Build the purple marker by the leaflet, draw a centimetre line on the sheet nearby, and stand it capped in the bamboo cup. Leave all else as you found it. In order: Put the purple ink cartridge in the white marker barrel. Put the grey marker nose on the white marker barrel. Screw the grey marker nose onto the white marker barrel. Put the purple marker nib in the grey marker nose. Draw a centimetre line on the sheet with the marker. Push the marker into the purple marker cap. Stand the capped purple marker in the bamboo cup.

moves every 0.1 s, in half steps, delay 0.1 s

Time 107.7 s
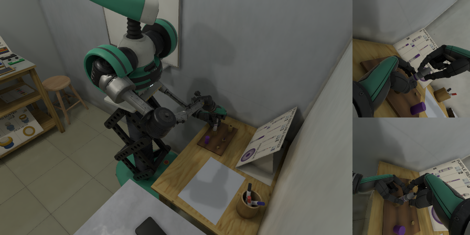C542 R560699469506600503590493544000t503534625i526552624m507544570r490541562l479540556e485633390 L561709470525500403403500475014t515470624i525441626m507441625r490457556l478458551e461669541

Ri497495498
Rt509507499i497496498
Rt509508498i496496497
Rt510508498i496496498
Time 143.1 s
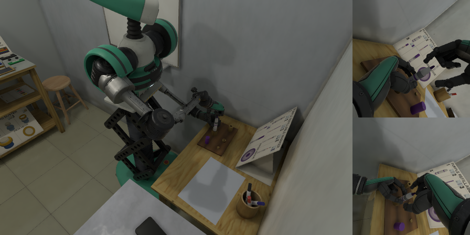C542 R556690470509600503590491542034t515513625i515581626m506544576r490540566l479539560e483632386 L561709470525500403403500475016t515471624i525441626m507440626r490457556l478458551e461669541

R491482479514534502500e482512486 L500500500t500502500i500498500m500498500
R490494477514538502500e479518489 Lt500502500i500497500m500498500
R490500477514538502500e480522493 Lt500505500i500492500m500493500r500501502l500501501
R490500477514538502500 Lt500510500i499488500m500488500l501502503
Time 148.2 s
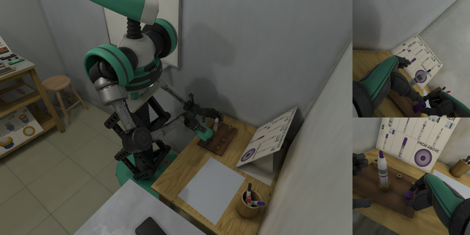C542 R547718449521594527585496448010t515527625i515562626m506544574r490540565l479539559e460654386 L558705479521497402403511479096t515512623i521394624m504394625r487393621l472395602e460667548

Rt502522493i504480492
Ri503481493m500500497r500500497l501500497
Ri503481493m500500497r500500497l501501498
Rm500500497l501501498
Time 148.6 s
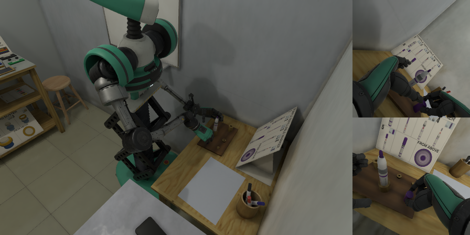C542 R547718449521594527585496448009t515528624i515561625m506544571r491540562l479540556e460654386 L558705479521497402403511479096t515512623i521394624m504394625r487393621l472395602e460667548

Rm500500497r500500497l500500498
hold
Rm500500497r500501497l500500498
hold
Rm500500497r499501498l500501498
R500496500
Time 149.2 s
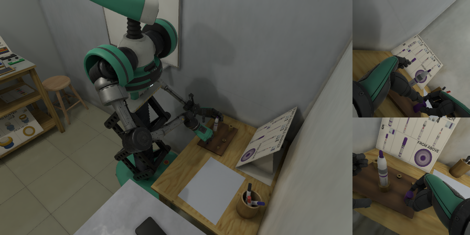C542 R547718449521594527585496448009t515528624i516561625m506544566r491541557l479540553e460654386 L558705479521497402403511479096t515512623i521394624m504394625r487393621l472395602e460667548

R496476495m500501497r499501499
R493454485500502500500
R483440461500504500500r500502499l500501499
R473434438500506500500e468464441
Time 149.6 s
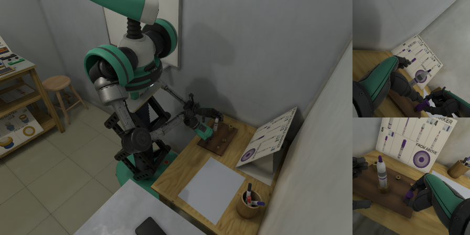C542 R546711447521594527585496447009t515528624i516561625m506545563r490541556l478541552e458652381 L558705479521496402403511479096t515512623i521394624m504394625r487393621l472395602e460667548

R465430424500506500500e459456433
R465430421501506502500e453452435 L499498496
R463440415501508502500e444452440 L501498469e512506499
R462452411501508502500e438450444 L505496441e518510484
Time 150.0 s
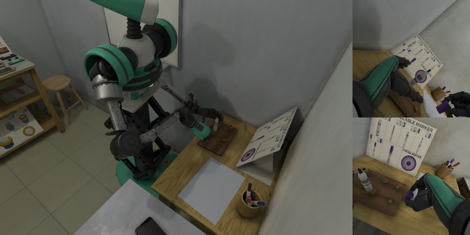C542 R539697432522594527582496443009t515528624i516561625m506545563r490543556l478542551e448642368 L558705478521497402403511479096t515512623i521394624m504394625r487393621l472395602e461667548

R457474404501508502500e427450450 L508498421
R456490400501510502500e423450458 L510496414500500497500
R454500397502510503500e422448467 L512496420
R454500400502510503500e424444473 L516494435500500500500
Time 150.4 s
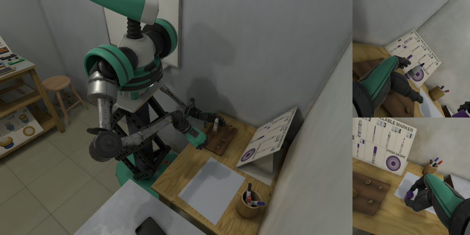C542 R530693412524594526578498438009t515528624i516561625m506545563r490543556l478542551e432632359 L560705462521496402403512479096t515512623i521394624m504394625r487393621l472395602e465671538

R454500400501510502500 L518496454
R456500403500510503500 L517498469
R464500419500508503500 L511500484
R474498439500506500500
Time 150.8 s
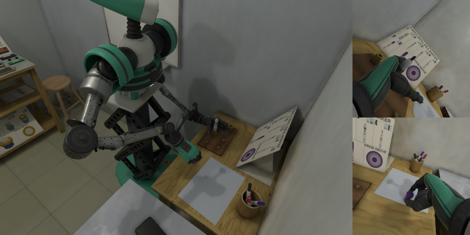C542 R521693391524594525574499432009t515528624i516561625m506545563r490543556l478542551e418621356 L563704453521496402403512479096t515512623i521394624m504394625r487393621l472395602e468672533

R486500468500504500500
R494500489
hold
hold
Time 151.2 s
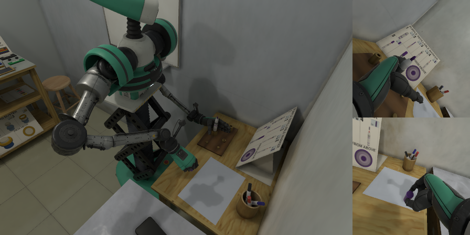C542 R518693385524594524572500431009t515528624i516561625m506545563r490543556l478542551e416619356 L563704452521496402403512479096t515512623i521394624m504394625r487393621l472395602e468672533

hold
hold
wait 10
Rt503520494 Li500502501
Lt507496502i500499500m500499500
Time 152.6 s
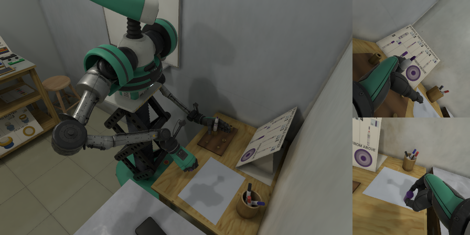C542 R518693385524594524572500431009t515528624i516561625m506545563r490543556l478542551e416619356 L563704452521496402403512479096t515512623i521395624m504394625r487393621l472395602e468672533

Lt535476501i502485493m500492499r500496499
Lt556445488i503476487m500477495r498486495l497496497
Lt551420468i505471480m501464486r497478490l493489492
Lt513413454i504477480m501465480r496475485l490486488
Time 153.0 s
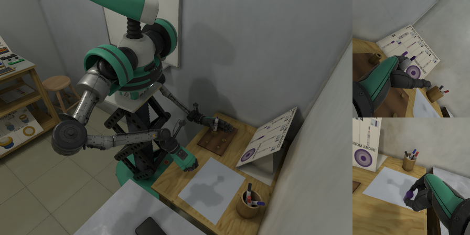C542 R518693385524594524572500431009t516528624i516561625m506545563r490543556l478542551e416619356 L563704452521496402403511479076t573462613i524371612m504370620r486379617l469392600e468672533

Lt486436462m501482487r497478483l491487488
Li501495495m500491491r498490492
Lt488486491i500508507m500497498r499496497
Lt489495501i497552522m500522515r500512510
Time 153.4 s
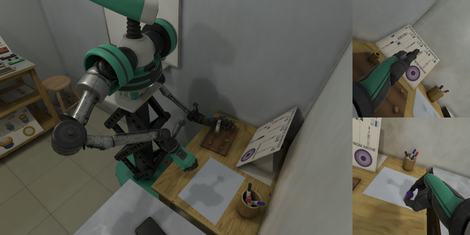C542 R518693385524594524572499431009t516528624i516561625m506545563r490543556l478542551e416619356 L563703452521498402403513479040t573409580i527360601m504349604r483360603l461380589e468672534

Lt484506511i495591499m500581517r503555519l503526515
Lt476517518i495585460m501606477r506595493l512569508
Lt471523517i496547448m501578441r507584450l516580474
Lt477517510r501544438l512551451
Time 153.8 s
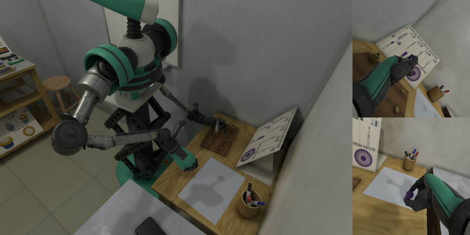C542 R518693385524594524572500431009t516528624i516561625m506545563r490543556l478542551e416619356 L563704453521497402403512479000t548424599i521458577m505457589r489455598l471448596e468672534

Lt486509503i500500489r501507464l507515462
Lt496503500i500500495m500500494r501499489l502498481
Lt499502500i500499496m500500497l501498491
Lt505500502m500499498r500499496l500499495
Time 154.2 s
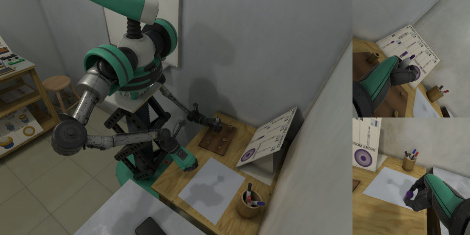C542 R518693385524594524572500431009t516528624i516561625m506545563r490543556l478542551e416619356 L563704452521496402403512479000t535433602i521459565m505461564r490463560l478464556e468672533

Lt500499503i500498496r500499495l499498496
Lt494498503i500498496m500497499r500498495l499498497
Lt491498502i500497497r499497496l500497498
Lt491498501m500497500r499497499
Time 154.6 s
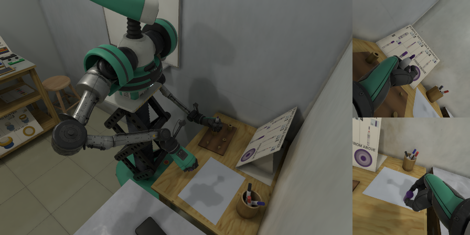C542 R518693385524594524572500431009t516528624i516561625m506545563r490543556l478542551e416619356 L563704452521496402403512479000t534434606i520458563m506460563r490463556l477464554e468672533

Lt492498500m500497501r499496501l501496499
Lr500496503l501496499
Lt493497499i501499498m499499501r500496503l502496498
Li502500499m499500500r500497502
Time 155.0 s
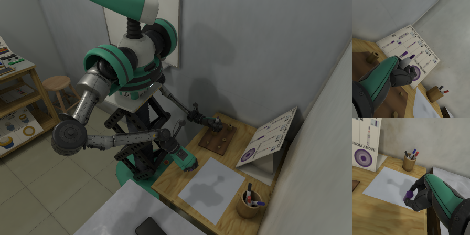C542 R518693385524594524572500431009t516528624i516561625m506545563r490543556l478542551e416619356 L563704452521496402403511479000t530435608i520457563m505458565r490461560l478462556e468672533

Rt500520494
Li500501500m501501499r500501498l499500498
Lm502502498r500503496l498500497
Lt494495498i500501500m502502497r499503495l498500496
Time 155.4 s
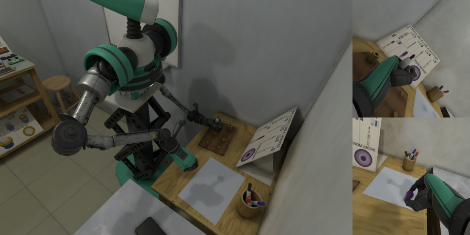C542 R518693385524594524572500431009t515528624i516561626m506545563r490543556l478542551e416619356 L563704452521496402403511479000t530437609i520458564m506460565r490463559l478464555e468672533

Lt494495498m501501496r499502495l498499495
Li501500499r499499498
Li502500499m499498499r500497501l500497498
Lm498497501r501495503l502496499
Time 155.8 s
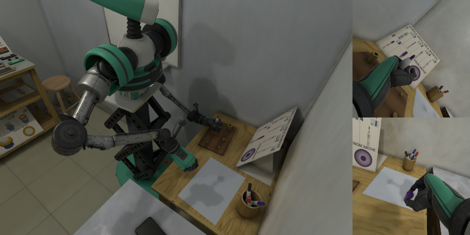C542 R518693385524594524572500431009t515529624i516561626m506545563r490543556l478542551e416619356 L563704452521496402403512479000t529437611i520458563m506461562r489464556l476464553e468672533

L500490503
Rt502520494 L501464502i500499500m500499502r500499503l501498501
L501440494504500499500m500499502r500499503l501497501
L498424481509502496500t494494497m501499502r499499503l500497500
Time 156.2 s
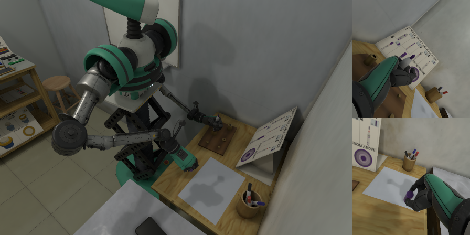C542 R518693385524594524572500431009t515529624i516561626m506545563r490543556l478542551e416619356 L563698452521497402403512479000t529437611i520458564m505460564r490463559l478463556e466671536

L494430456522506489500i500500499l500497498
L490458417540510480500i501501499m500499500r499499499
L484484389552514473500t494494497i501501498m500500498r500499497l499499495
L480496385557518466500
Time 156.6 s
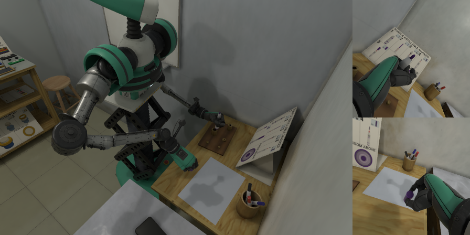C542 R518693385524594524572499431009t515529624i516561626m506545563r490543556l478542551e416619356 L561689437516519403404528490000t528438612i520458564m506459565r490462560l478463555e469672535

L477500394558520464500
L476502405558520464500t494494496i501500500m499500499r500500499l501498500
L476506415557520462500l501497501
L477510427555522460500m499500499r500499500l501496501e604492498
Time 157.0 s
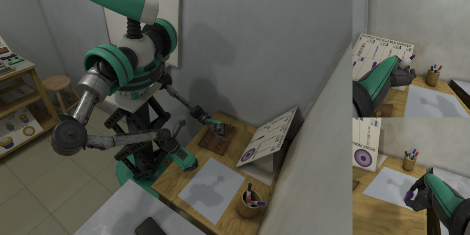C542 R518693385524594524572499431009t515529624i516561626m506545563r490543556l478542551e416619356 L556691417513553416416550519000t527438612i520458564m505460564r490463559l478463555e484673532

Rt503520494 L479514436554524459500i501500499l501496500e614484498
L482518446553524460500i502500499r501498500e614476491
L485520454551524458500i502501498m501499499r500498499l500497497
L489524463551524458500
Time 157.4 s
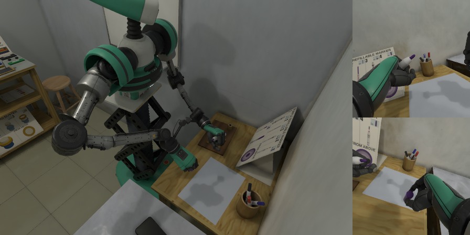C542 R518693385524594524572500431009t516528624i516561625m506545563r490543556l478542551e416619356 L552696405520576438438559552000t527439612i521458564m505460564r491462559l479462556e505669529

L493524468551526458500
L496526475550526457500
L500526480550526457500
L505528486548524458500e558460461
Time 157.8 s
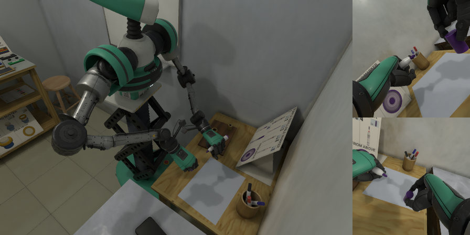C542 R518693385524594524572499431009t516528624i516561625m506545563r490543556l478542551e416619356 L552702401537585463467549581000t527439612i522458563m506460563r490462559l479463556e520662522

L510526490547524456500
L515526496549526455500
L517526499550526457500
L524526505548524458500
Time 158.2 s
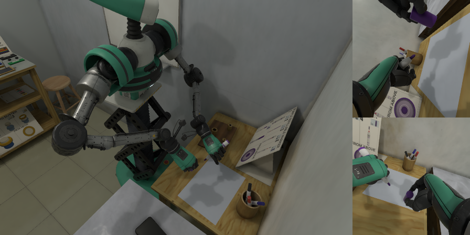C542 R518693385524594524572500431009t516528624i516561625m506545563r490543556l478542551e416619356 L556707400559579484495524597000t527439612i522458563m506460563r490462559l479463556e528654514

L528524507548522458500
L533520510550522457500e523466460
L534518512550522457500e518466461
L538514514548522458500e512470463
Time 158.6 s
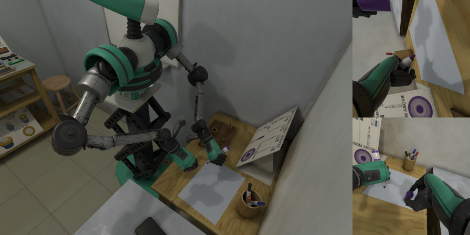C542 R518693385524594524572500431009t516528624i516561625m506545563r490543556l478542551e416619356 L563711403580560497513487598000t527439612i522458563m506460563r490462559l479463556e533648506

L537514515545518460500e506478468
L531516514536514468500
L521526511526510478500
L511536504514506489500
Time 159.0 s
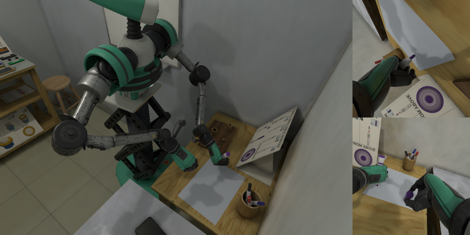C542 R518693385524594524572500431009t516528624i516561625m506545563r490543556l478542551e416619356 L570715405592539501517458589000t527439612i522458563m506460563r490462559l479463556e533645500

L503538500
L498524501
hold
hold
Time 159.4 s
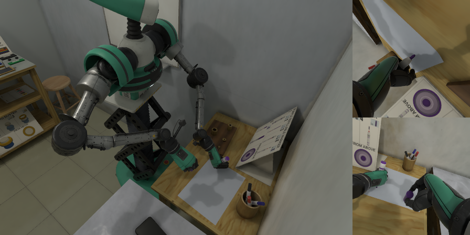C542 R518693385524594524572500431009t516528624i516561625m506545563r490543556l478542551e416619356 L571720406593538501517455588000t527439612i522458563m506460563r490462559l479463556e530647498

hold
L500500500
L500502500
L499506498
L499508498
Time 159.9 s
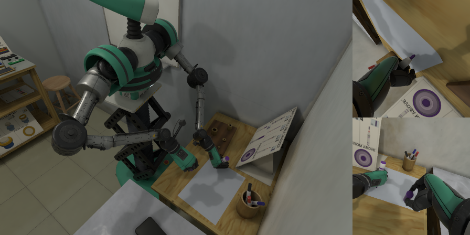C542 R518693385524594524572500431009t516528624i516561625m506545563r490543556l478542551e416619356 L571720406593538501517455588000t527439612i522458563m506460563r490462559l479463556e530647497

L500506500
L501504502
L498504501
hold
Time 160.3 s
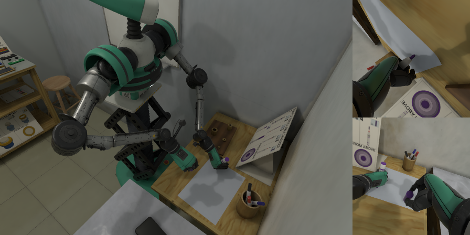C542 R518693385524594524572500431009t516528624i516561625m506545563r490543556l478542551e416619356 L571722406593538501517455588000t527439612i522458563m506460563r490462559l479463556e529648497

L500502500
L500502500
L500504500
L500504500
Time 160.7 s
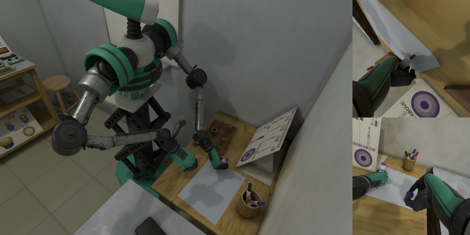C542 R518693385524594524572500431009t516528624i516561625m506545563r490543556l478542551e416619356 L571723406593538501517455588000t527439612i522458563m506460563r490462559l479463556e528648497

Rt500520493i503480492 L500504500
hold
L500498500
hold
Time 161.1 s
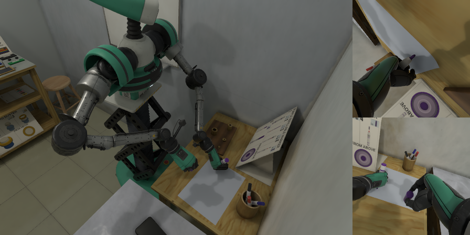C542 R518693385524594524572500431009t515529624i515561625m506545563r490543556l478542551e416619356 L571723406592538501517455588000t527439612i522458563m506460563r490462559l478463556e528648496

hold
hold
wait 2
Rt503520494 L500500500
L502500496
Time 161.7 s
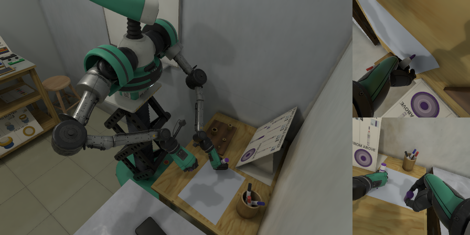C542 R518693385524594524572500431009t515529624i515561625m506545563r490543556l478542551e416619356 L571723405593538501517455588000t527439612i522458563m506460563r490462559l479463556e528648496

L505500494
L508500491
L510500490
L508500491
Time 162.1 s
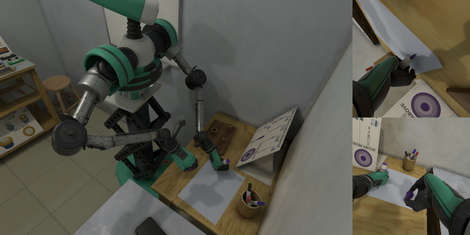C542 R518693385524594524572500431009t516528624i515561625m506545563r490543556l478542551e416619356 L572723404593538501517455588000t527439612i522458563m506460563r490462559l478463556e527648494

hold
L502498499
L500492500
L501484502
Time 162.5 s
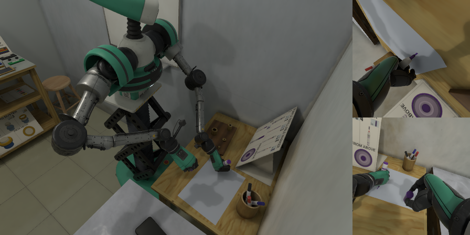C542 R518693385524594524572500431009t516528624i515561625m506545563r490543556l478542551e416619356 L573723403592538501517455588000t527439612i522458563m506460563r490462559l479463556e527647494

L501474502
L500470500
L500478500
hold
